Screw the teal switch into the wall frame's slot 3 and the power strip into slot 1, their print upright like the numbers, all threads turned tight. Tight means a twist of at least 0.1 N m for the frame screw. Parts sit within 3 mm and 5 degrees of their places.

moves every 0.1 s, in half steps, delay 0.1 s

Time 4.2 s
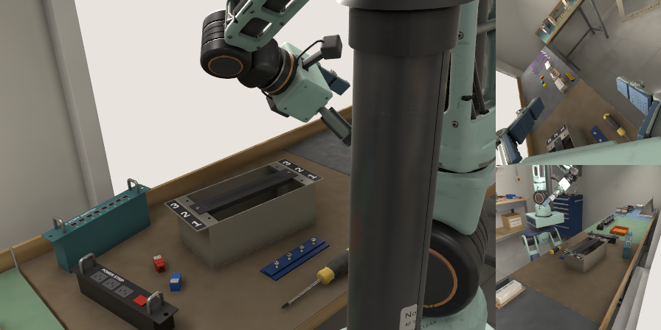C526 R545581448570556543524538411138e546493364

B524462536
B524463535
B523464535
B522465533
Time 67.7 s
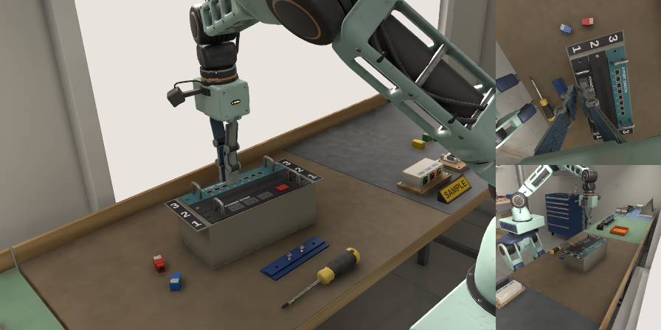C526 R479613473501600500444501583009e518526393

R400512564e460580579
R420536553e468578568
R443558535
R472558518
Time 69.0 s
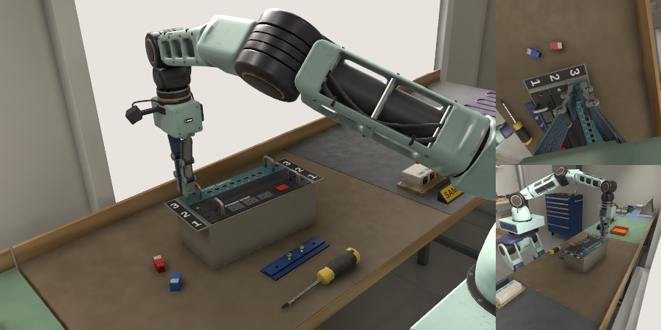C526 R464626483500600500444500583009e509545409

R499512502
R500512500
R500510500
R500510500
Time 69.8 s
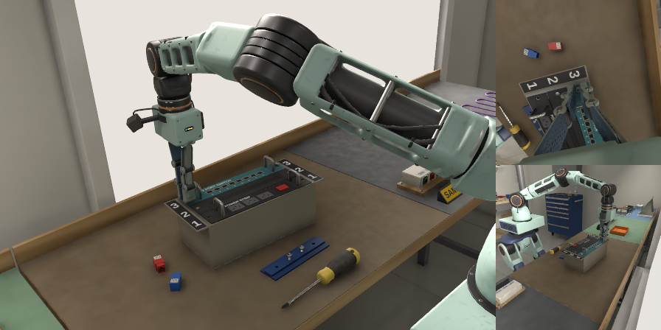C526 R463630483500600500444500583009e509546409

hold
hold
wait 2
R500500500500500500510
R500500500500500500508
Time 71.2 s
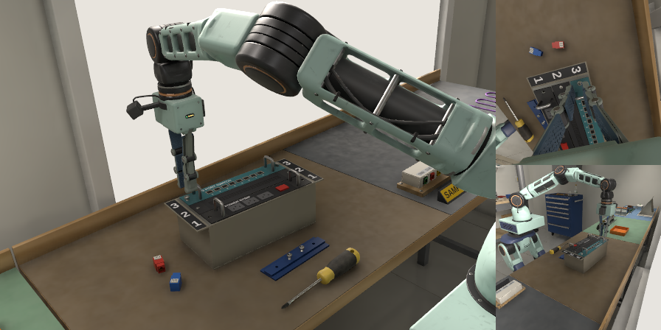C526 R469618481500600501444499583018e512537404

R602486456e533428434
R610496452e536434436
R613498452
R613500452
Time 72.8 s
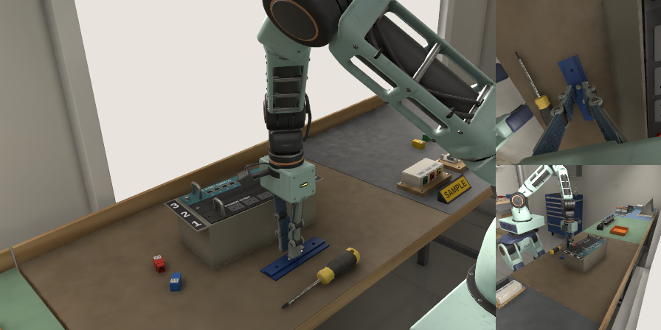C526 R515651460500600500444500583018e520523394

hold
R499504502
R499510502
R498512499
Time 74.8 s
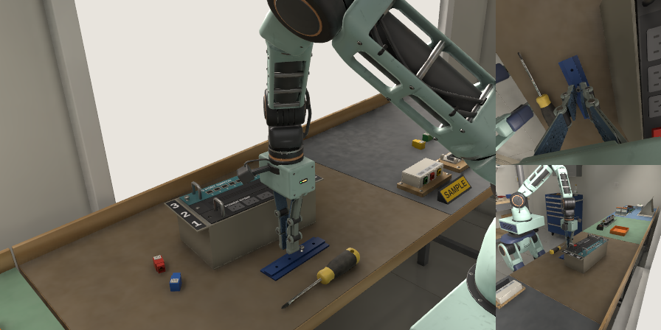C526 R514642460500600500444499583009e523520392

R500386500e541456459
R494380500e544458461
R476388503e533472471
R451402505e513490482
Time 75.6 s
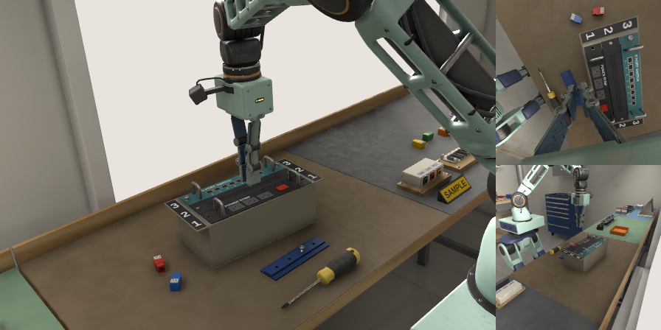C526 R491611463501600500444501583009e523518385

R407540510
R437566506
R469564502
R490548499
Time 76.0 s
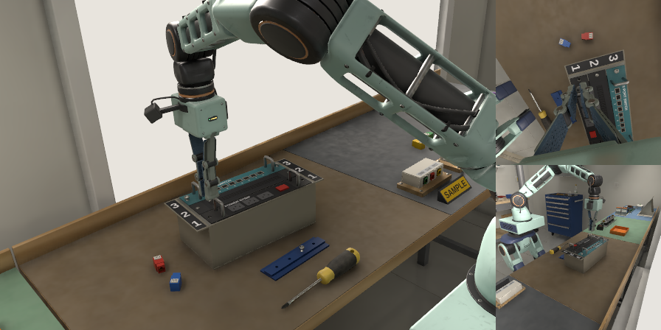C526 R476622465501600500444501583009e515528389

R500526500
hold
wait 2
R500502500
R500508500
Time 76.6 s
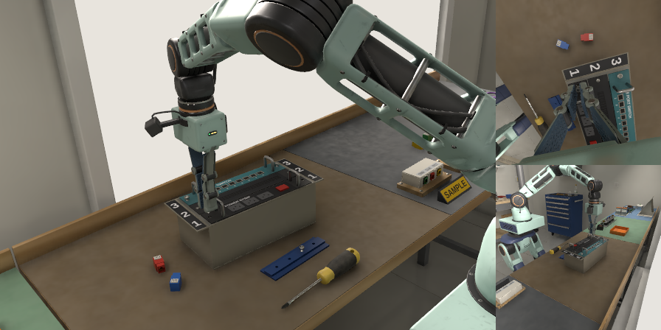C526 R476625465500600500444500583009e514529390

R500512500
R500510500
R501510498
R501510498
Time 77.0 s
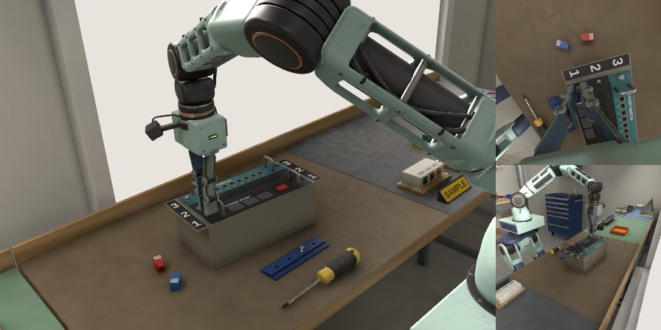C526 R476628465500600500444500583009e514530390

R498510499
R499512502
R499510502
R500504500
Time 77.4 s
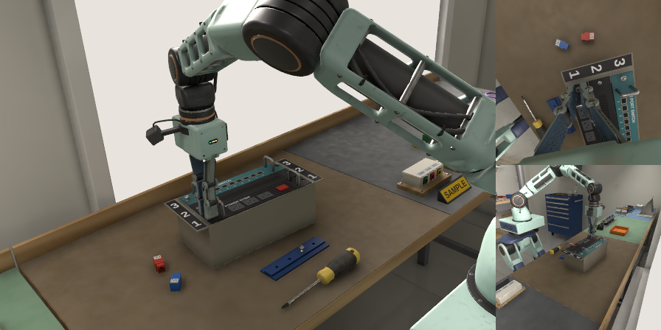C526 R476629465500600500444500583009e513531390

R500500500
hold
hold
hold
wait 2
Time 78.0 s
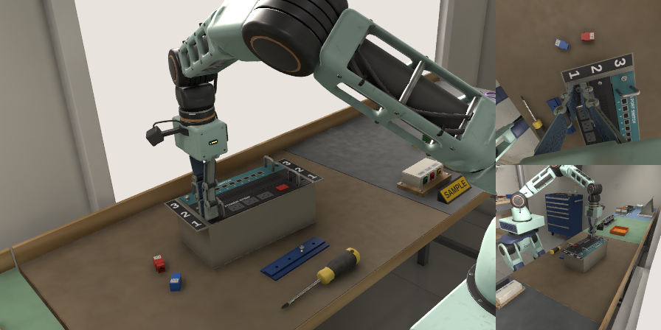C526 R476629465500600500444500583009e513531390

R500500500500500500510
R500500500500500500508
hold
hold
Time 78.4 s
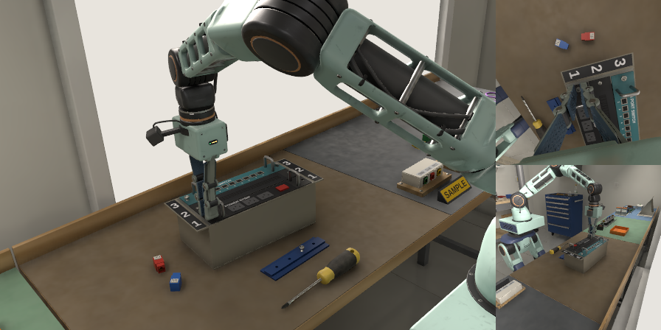C526 R476629465500600500444500583018e513531390

R500490500
R500470500
R510446501
R531426501
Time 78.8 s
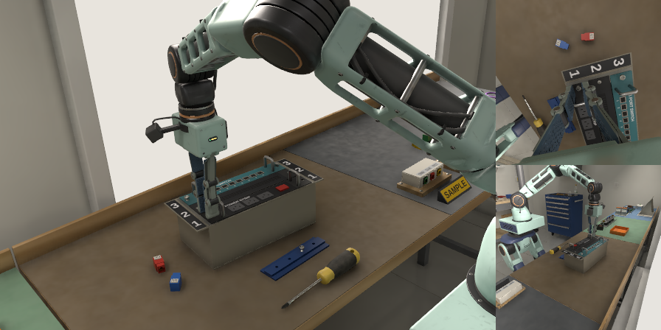C526 R477623465500600500444500583017e515528389

R564434502
R600462507
R621488507e549450489
R627496506e549456492
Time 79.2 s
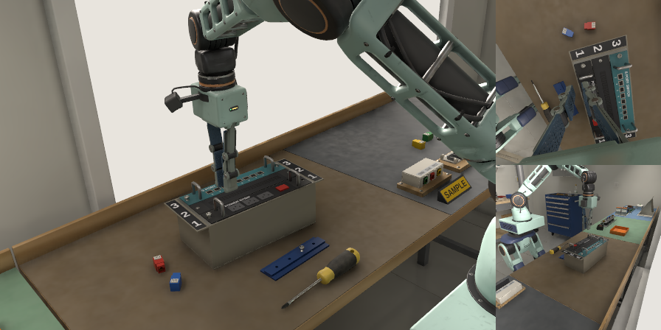C526 R496614466499600500444499583017e526516387

R622512505e544464501
R614538506e529478512
R583572505
R543604503
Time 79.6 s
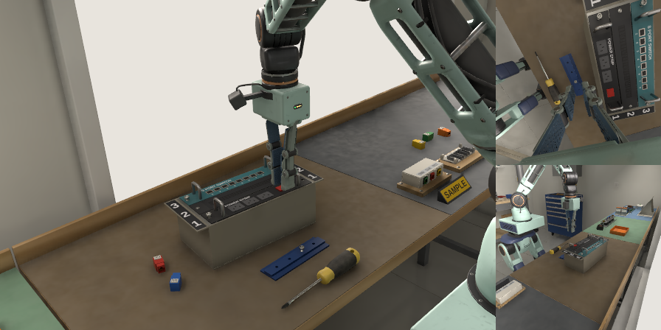C526 R518620466499600500444499583017e532511389

R510618501
R500614500
R500592500
R501566498e475532523
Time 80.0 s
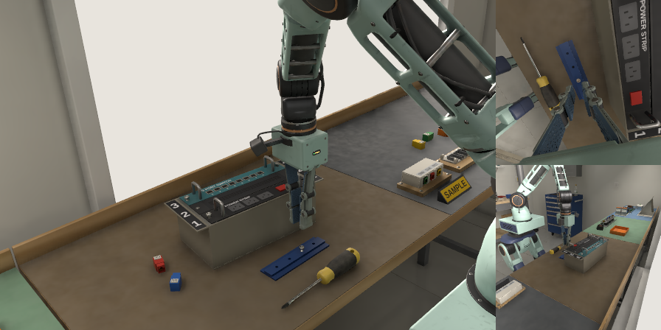C526 R521646466500600500444501583017e524520398

R500538500e484520513
Re496508505
hold
hold
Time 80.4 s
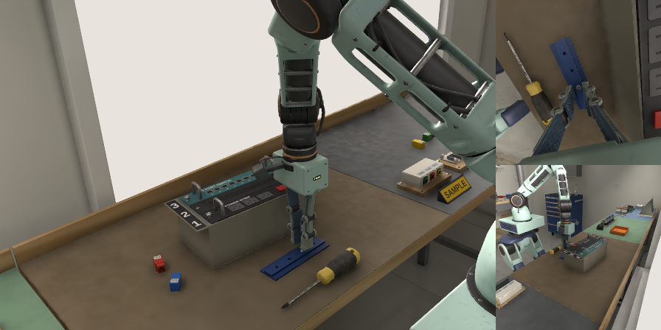C526 R521651466500600500444500583017e522523400

hold
hold
R500506500
R500512500
R500514500
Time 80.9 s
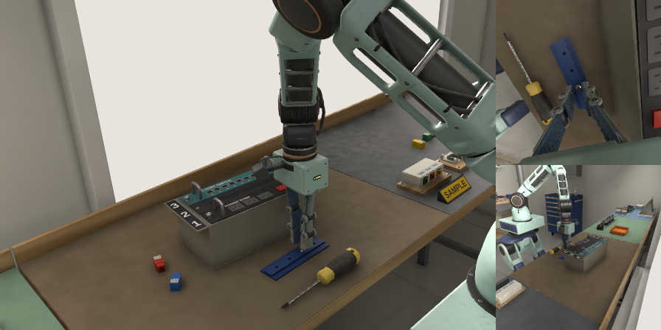C526 R521652466500600500444500583018e522523401

R500512500
hold
hold
R500500500500500500482
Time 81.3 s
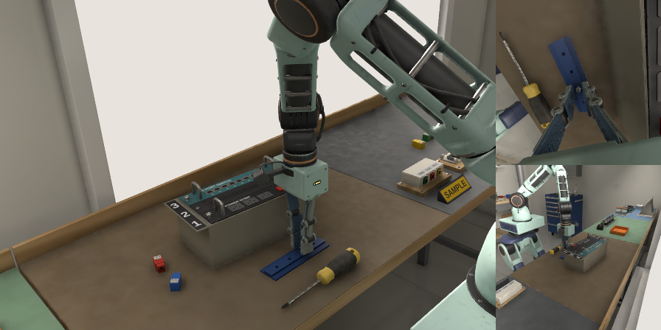C526 R521654466500600500444500583017e521524401

hold
hold
hold
hold
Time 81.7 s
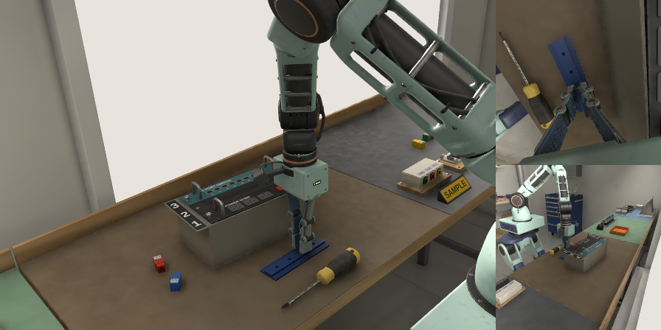C526 R521654466500600500444500583010e521524401

hold
hold
hold
R500478500
R500452500
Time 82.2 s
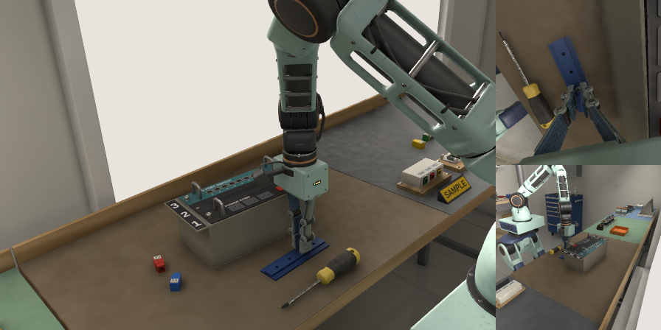C526 R521652466500600500444500583009e522523401

R500418500
R500394500e534454458
R500378500e541454456
R501374508e544458464
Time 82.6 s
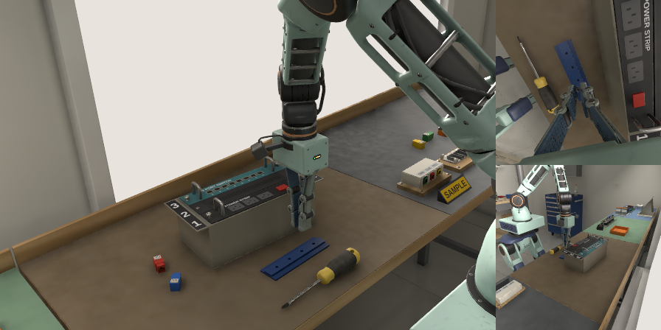C526 R521630466500600501444499583009e530513392

R506390539e530478496
R508412573e507500535
R511454607e485526572
R513492622e474546597
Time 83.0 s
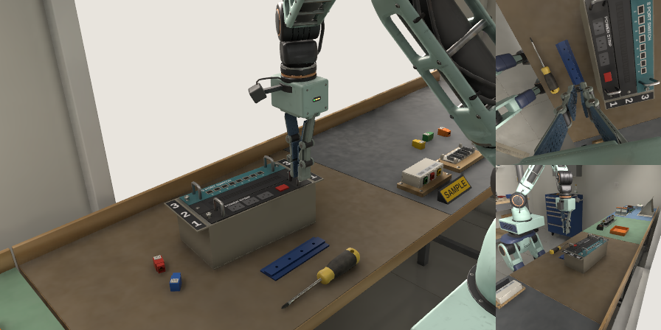C526 R523611480500600500444500583009e532513398

R512534605e476554593
R508560576e481550574
R504562541503500503500e486536544
R501552514
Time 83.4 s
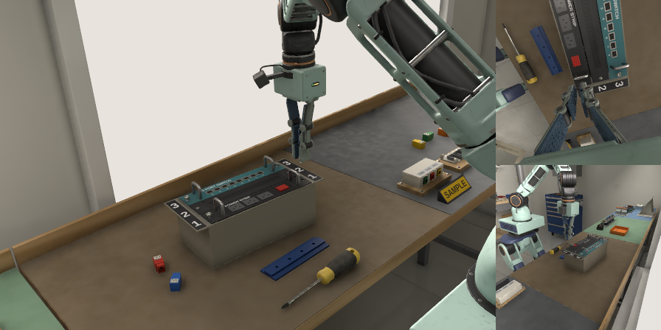C526 R525620497501600499444501583009e528523414

R500530500
hold
hold
hold
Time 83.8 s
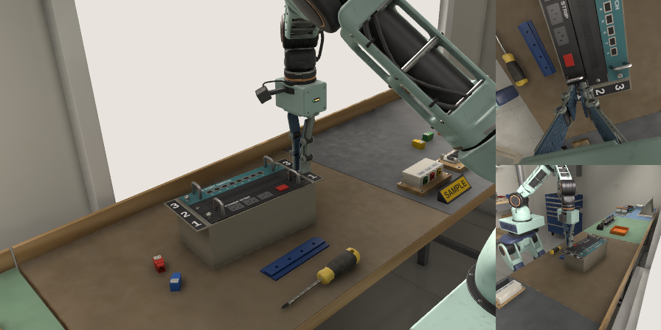C526 R525625498500600500444500583009e527524415

R500502500
R500506500
R502510501
R502512501
R501510498
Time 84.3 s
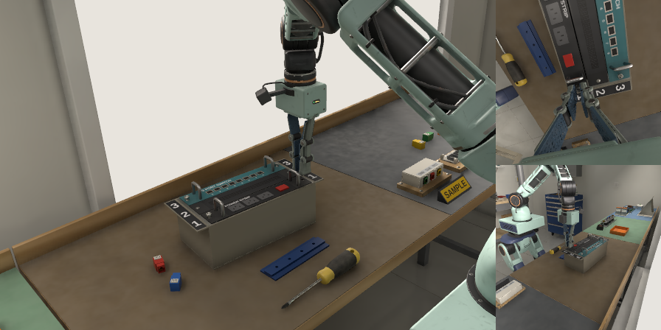C526 R525626498500600500444500583009e527525416

R501510498
R500510500
R500510500
R500510500
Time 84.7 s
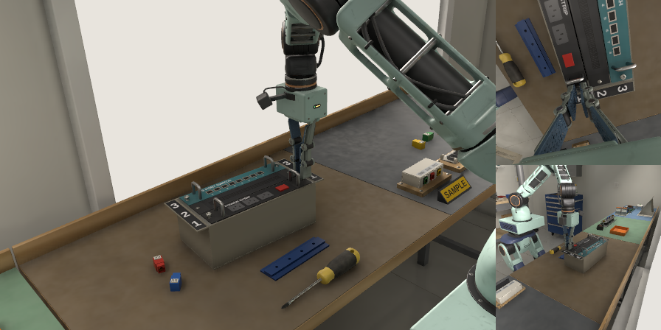C526 R525629498500600500444500583009e526526416

R500510500
R500508500
R500500500
hold
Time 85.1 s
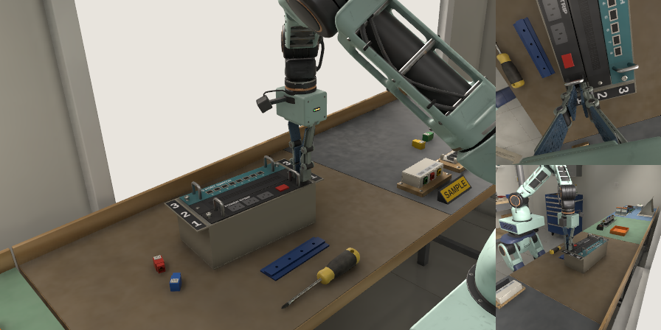C526 R525630498500600500444500583009e526526416

hold
hold
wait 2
R500500500500500500510
R500500500500500500508
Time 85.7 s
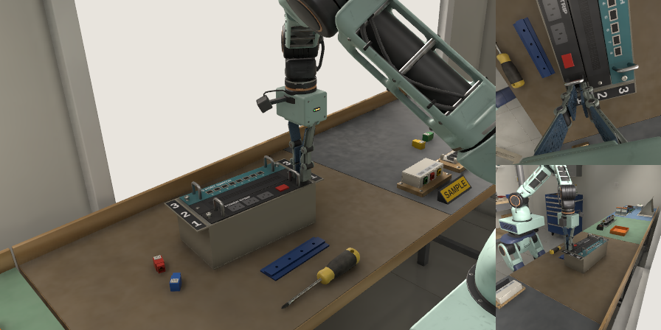C526 R525630498500600500444500583009e526526416

hold
hold
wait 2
R500496500
R500482500e500482500
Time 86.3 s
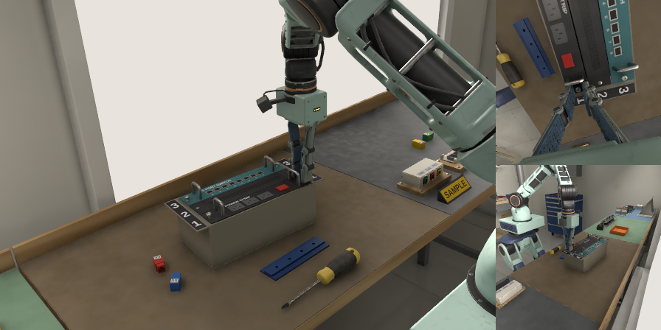C526 R525630498500600500444500583018e526526416

R500464500e500464500
R500452500e500456500
R500452500e501456498
R500454500e502458501
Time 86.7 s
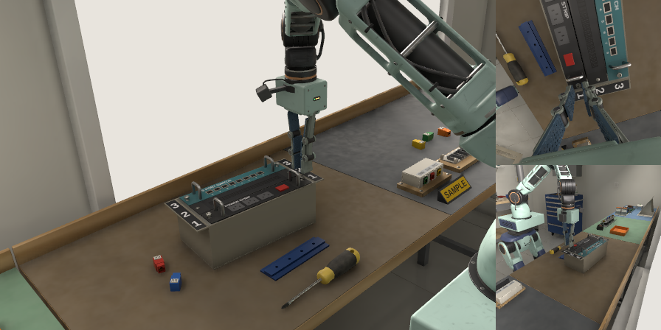C526 R525620498500600500444500583018e527517416

R500464500e499462502
R500482500e497474503
hold
hold
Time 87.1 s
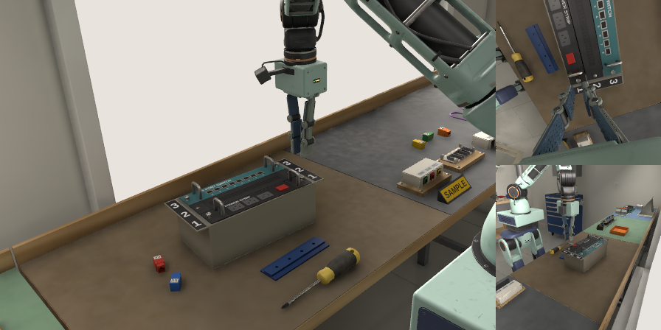C526 R525615498500600500444500583018e526511416

hold
hold
R509502484496500505503
R519506463491498511507
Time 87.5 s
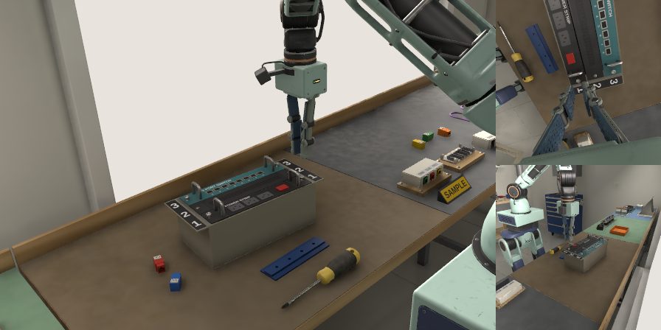C526 R525615497499600500444500583018e527511416

R530510438484496518500
R538514419479496524506
R546516407476496527500
R548518401474494530506e554472520
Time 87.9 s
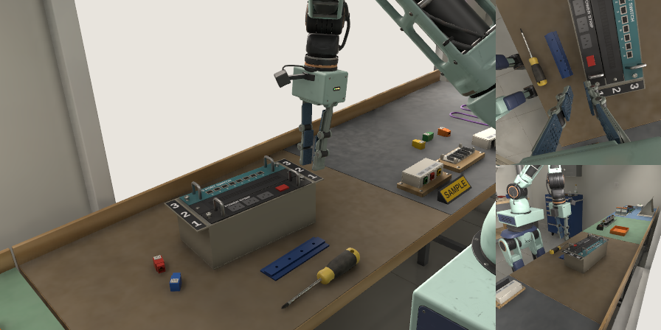C526 R534619480482597485441501581030e538502417

R547520400473494532500e548484531
R545526404474494533506e544498544
R539548418474494533500
R531574437475496532505
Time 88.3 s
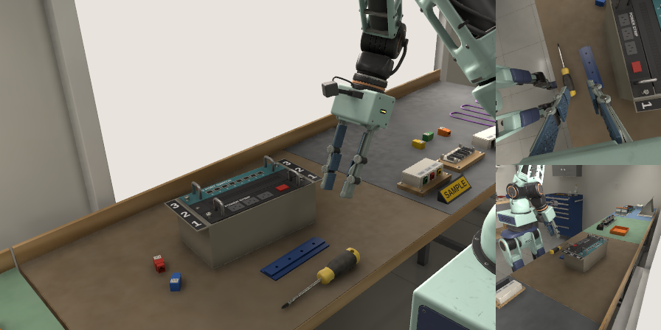C526 R542624461462587469438501578042e547502427

R517586465475496529500
R506586487481496526500
R501568498488498516500
R500546500
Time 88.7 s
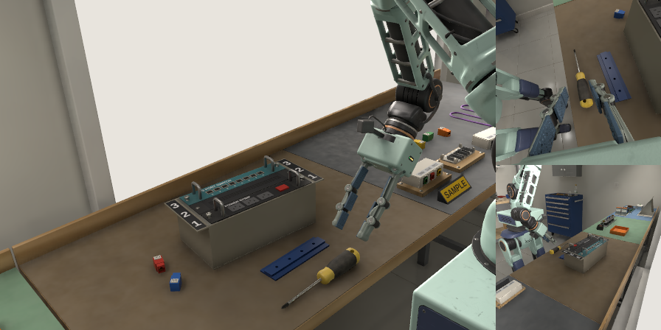C526 R545642454447572455435500576046e551521448

R500522500
hold
R500500500
hold
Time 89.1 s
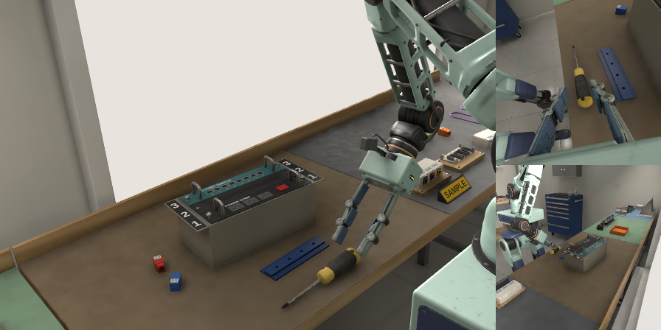C526 R545646454446571454435500576046e551523450

R498500499
R490510496
R481522494e485516503
R481530494e483524507
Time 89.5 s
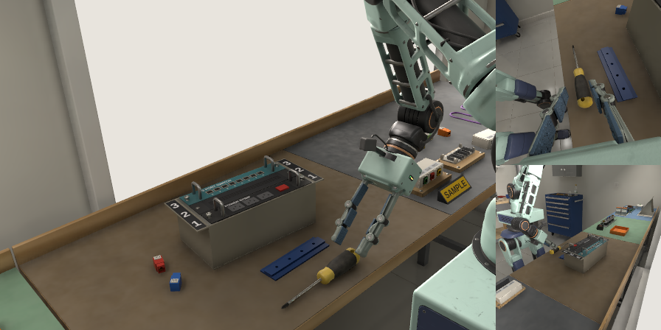C526 R543648454446571454435500576046e550525450

R488534495
R494530498
R498522499
R500512500
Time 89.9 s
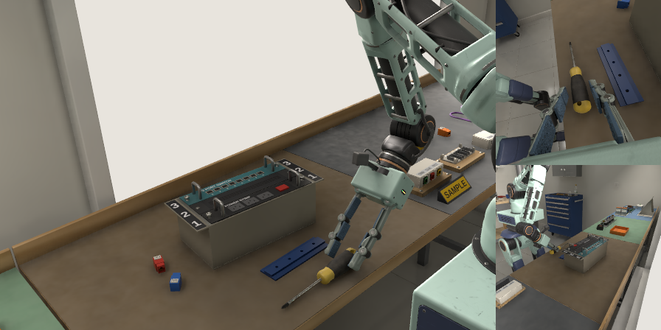C526 R541655453446571454435500576046e548530452

hold
hold
R500500500500500500460
R500500500500500500460
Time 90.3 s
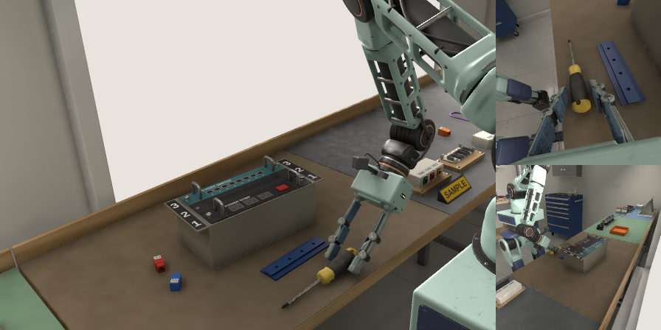C526 R541655453446571454435500576046e548530452

R500500500500500500460
R500500500500500500461
hold
hold
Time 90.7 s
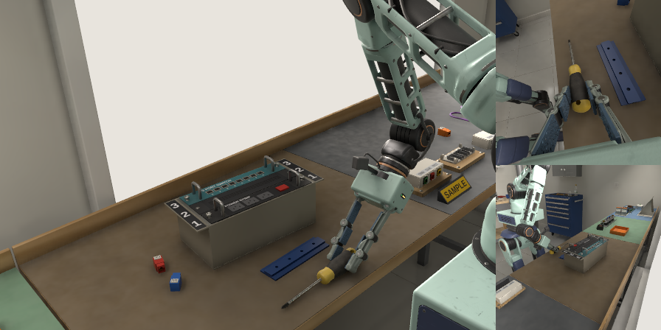C526 R541656453446571454435500576032e548530452

hold
hold
R500484500
R500462500
R500434500501500498500
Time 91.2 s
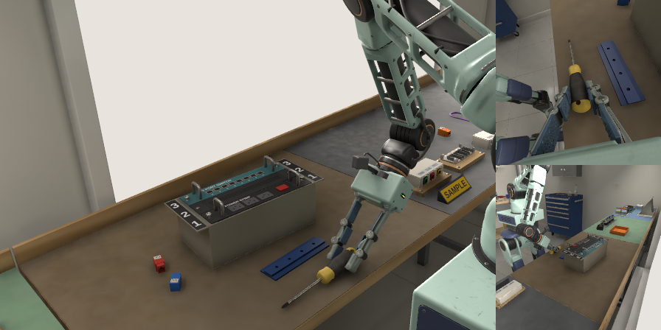C526 R541652453446571455436500576032e549527451

R501410498502502494500e496422444
R502390501508502488500e494402415
R500378500510500485500
R500374500510500482500
